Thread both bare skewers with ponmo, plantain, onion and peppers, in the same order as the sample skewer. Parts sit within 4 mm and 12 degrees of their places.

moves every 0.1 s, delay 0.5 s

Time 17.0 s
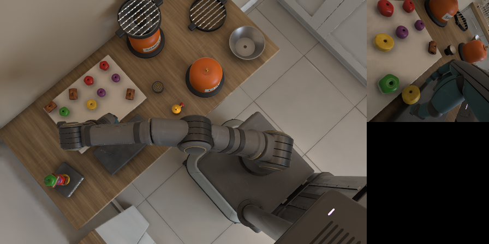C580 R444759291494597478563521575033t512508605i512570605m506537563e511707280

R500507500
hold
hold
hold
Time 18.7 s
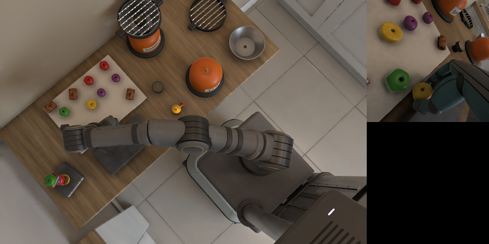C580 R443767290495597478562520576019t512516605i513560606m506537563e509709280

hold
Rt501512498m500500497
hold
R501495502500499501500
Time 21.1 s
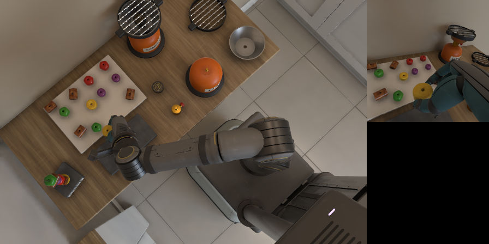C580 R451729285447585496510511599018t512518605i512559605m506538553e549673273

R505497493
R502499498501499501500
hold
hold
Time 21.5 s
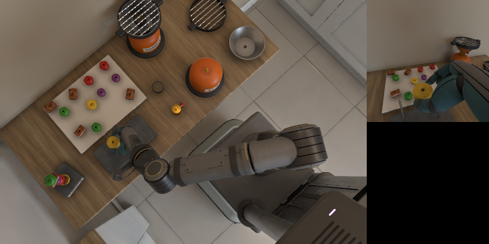C580 R457722276433574493492502600018t512518605i512559605m506538553e567670268

hold
R494500501
R488500500
R480501498
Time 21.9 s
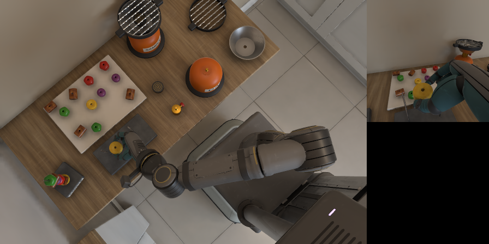C580 R458721273432573492489501599018t512518605i512559605m506538553e569670268

R475503497
R474504497
R476504498
R482504499t500512498
R488504500
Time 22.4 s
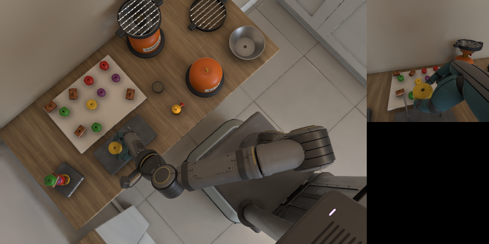C580 R457721273432573492489500599018t512518605i512559605m506538553e568670268

R493504500
R497504500
R499504501
R500505501
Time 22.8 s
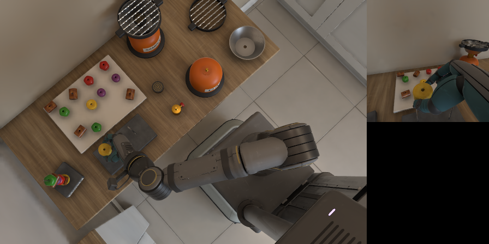C580 R449722272432573492489500599018t512518605i512559605m506538553e560671270

R501506501
R501506501
R501505501
hold
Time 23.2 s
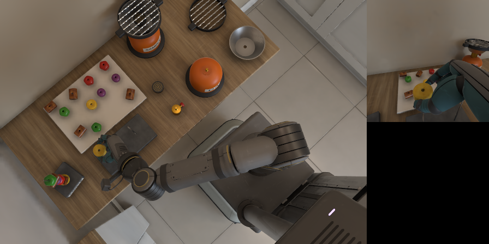C580 R446724272432573492489500599018t511518605i512559605m506538553e556672270

hold
hold
hold
R500503502
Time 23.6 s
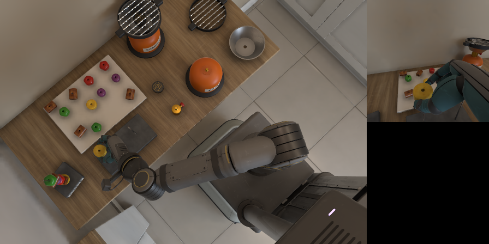C580 R446725272432573492489500599018t511518605i512559605m506538553e555672270

R500507502
R500512501
R500517501
R500524501
R500532501
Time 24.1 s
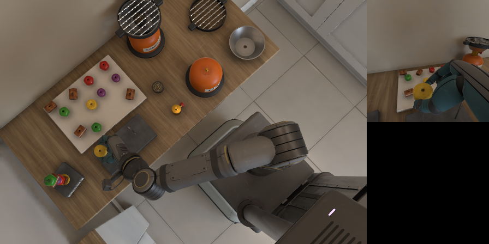C580 R446726272432573492489500599018t511518605i512559605m506538553e555672270

R500540501
R501546501
R501551500
R501553500
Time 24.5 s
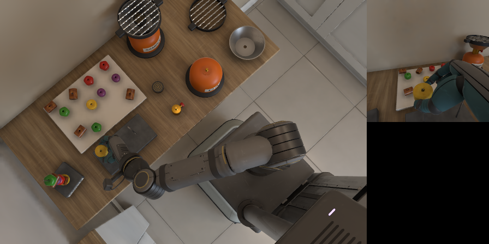C580 R446730272432573492489500599018t511518605i512559605m506538553e554672270

R500552501
R500550501
R500542501t502511498
R501532500
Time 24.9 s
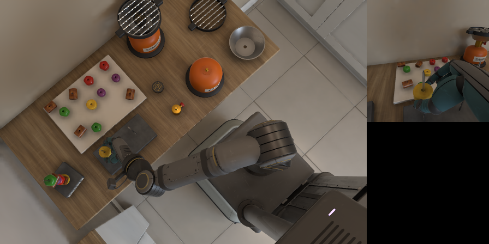C580 R446744272432573492489500599018t511518605i512559605m506538553e548674271

R501521500
R501514500
hold
R500504501
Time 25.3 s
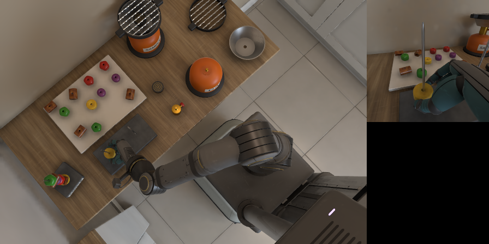C580 R446758272432573492489500599017t511518605i512559605m506538553e541676272

hold
hold
hold
Rt500506499i501494499
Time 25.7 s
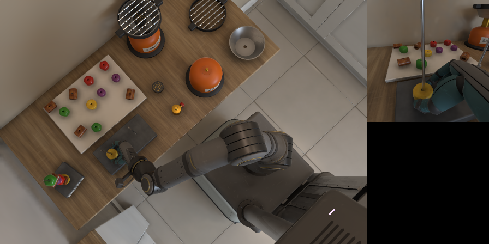C580 R446765272432573492489500599018t512518605i512559605m506538553e536679272

R500501500t499500500i500500501
Rt500499500i500501500
R500499501t500498500i500501500
R500495501t500497500i500502499
R501488501t500496500i500503500
R503476500500500501500t500492500i500509500m500499503
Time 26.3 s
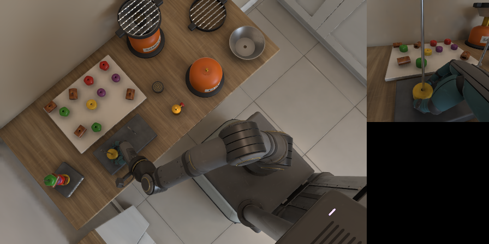C580 R446765272432573492489500599018t513518605i512559605m506538553e535679272

R505465501t500488500i500513500m500500505
R507452502500501501500t500487500i500514500m500500505
R509442504500503501500m500500505
R511434508500505502500m499499504
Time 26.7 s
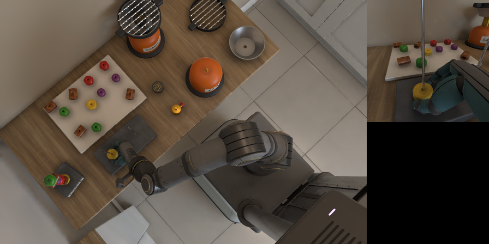C580 R446765272432573492489500599021t512516605i512562605m506538553e536679272

R513432512500506503500m499499504
R515433519499507503500m500500502
R517437527499508504500
R519446538500509504500
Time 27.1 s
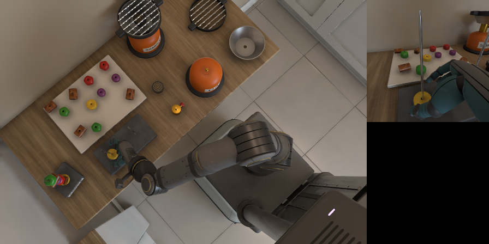C580 R447757272431572492489500599038t512505605i512574606m506537557e542676272

R521457549500509504500
R522475558500510504500
R523492563500510504500
R523511563500510504500
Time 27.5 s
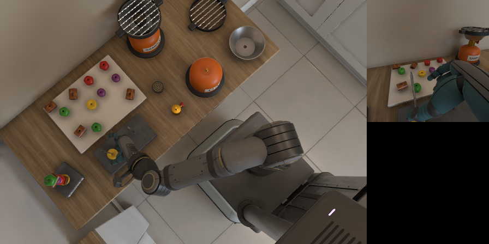C580 R451734275429570496495500600045t512500605i512578606m505537562e558671270

R522525561501509504500
R520537557501509504500
R519545552501508504500
R518553545500507503500
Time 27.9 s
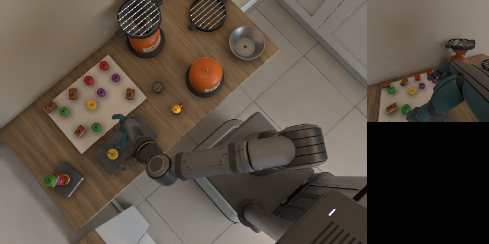C580 R456722287426568502503500600045t513500605i512578606m505537562e566670269

R518558537500506503500
R517561527
R516559518
R513550510
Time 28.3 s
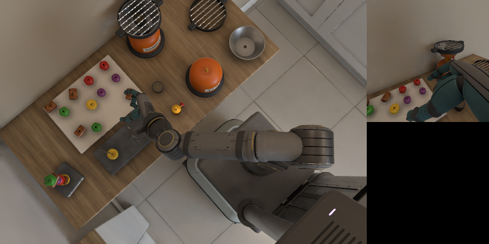C580 R463727306424564510513500599045t513500605i512578606m505537562e569670269

R509538504
R505523500
R503512500
hold
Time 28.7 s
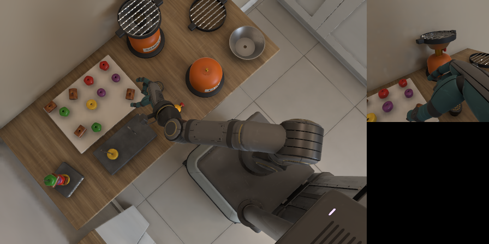C580 R469746319423562516520500598045t513500605i512578606m505537562e560671273

hold
hold
hold
R490502503500501499500t500504500i500496500
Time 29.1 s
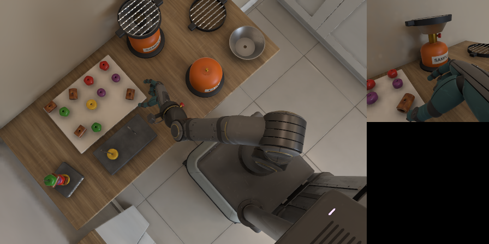C580 R471757320423562516520500598045t513500605i512578606m505537562e555672276

R479505505
R472510507
R471515507t500503500i500496500
R476519506t500503500
R481521504t500503500i500496500
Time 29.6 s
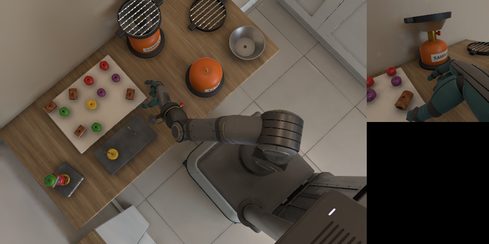C580 R472758320423562516520500598045t512500605i512578606m505537562e554672277

R487519503t500503500i500496500
R492516502t500503500i500496500
R497511502t500503500i500496500
R499506501t500503500i500495500
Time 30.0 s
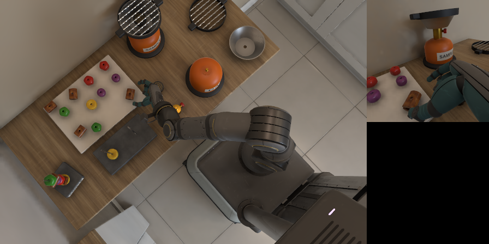C580 R465760321424562517521500598039t513504605i512574606m505537562e548674280

Rt500503500i500495500
Rt500504500i500495500
Rt500504500i500494500
Rt500504500i500494500
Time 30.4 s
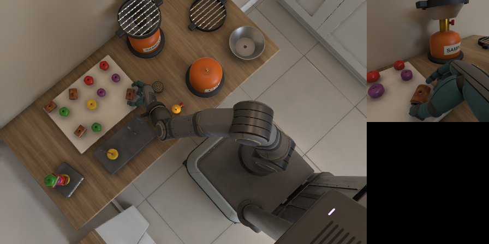C580 R460767323424562517521500598032t512508605i512568606m505537562e539678283

Rt500505500i500494500
Rt500501500i500498500
Rt500505499i501494498
Rt501509498i502490497m500500497
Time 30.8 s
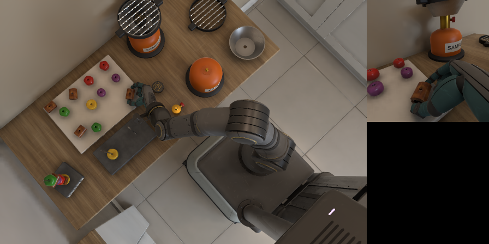C580 R460768323424562517521500598026t512511605i512563606m505537562e539679284

Rt501512498i502489497
hold
R500498501i501490498m500500497
R500494501
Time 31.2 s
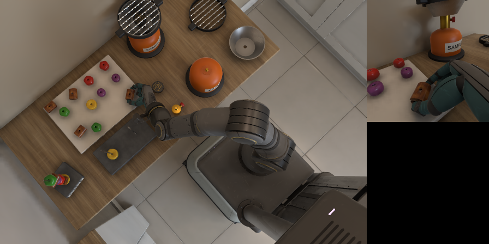C580 R460768323424562517521500598022t512513605i512559606m506537562e539679284

R500487502m500500497
R499475501
R498462500m500500498
R496449495499497500500
R495441489499494500500m500500498
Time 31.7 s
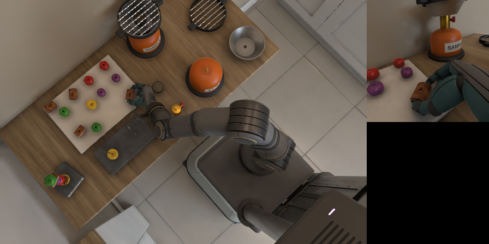C580 R460768323424562517521500598020t513515604i513557605m506537558e539679283

R495437480499491500500
R495438472500488501500
R494441463500487501500m500501499
R495446457500486501500
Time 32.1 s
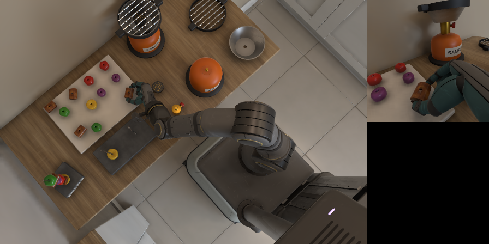C580 R459760323424562517521500598020t513515604i513557605m506537555e545675281

R495452450500485500500
R497458446500485500500
R498465441500485500500
R500471439500486500500
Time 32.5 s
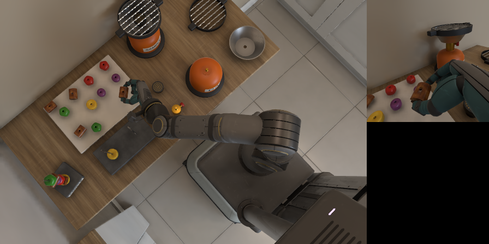C580 R458744318423562511514501599020t513515604i513557605m506537554e555672276

R502478438500487500500
R505485441500488500500
R507492451500491500500
R508497465500493500500
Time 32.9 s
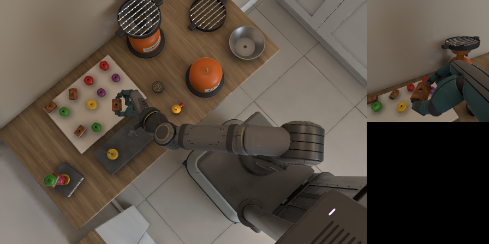C580 R456729303422562499500500600020t513515604i513557605m506538553e566670270

R506500479
hold
hold
hold
